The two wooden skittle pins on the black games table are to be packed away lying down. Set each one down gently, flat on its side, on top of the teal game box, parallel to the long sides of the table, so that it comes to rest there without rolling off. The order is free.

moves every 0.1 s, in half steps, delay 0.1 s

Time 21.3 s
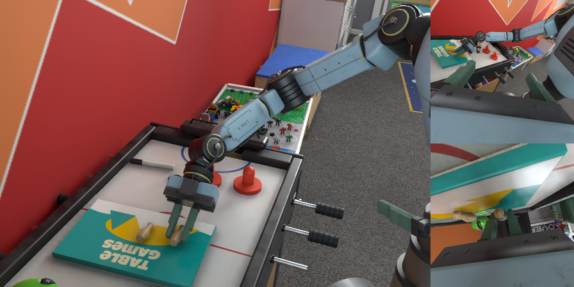C530 R492675445473555421594500467023e558626540 L585609405464524590591489540110e672620334

R500510500
R500506500
R500504500
R500504500
R500504500
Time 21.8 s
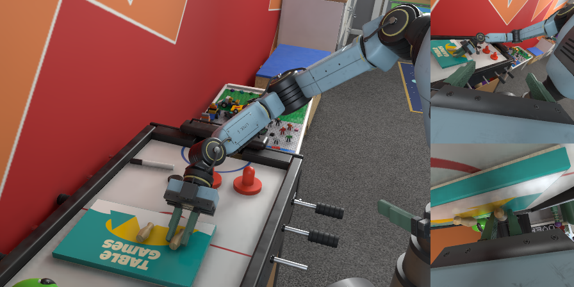C530 R492677445473555421594500467023e559627539 L585609405464524590591489540110e672620334

hold
hold
R500500500
hold
hold
hold
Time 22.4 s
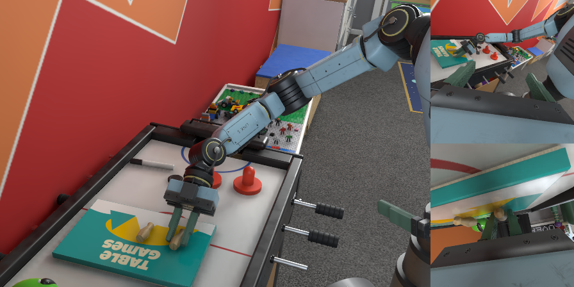C530 R492677445473555421594500467023e559627539 L585609405464524590591489540110e672620334

hold
hold
R500500500500500500525
hold
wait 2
R502490504500500500505
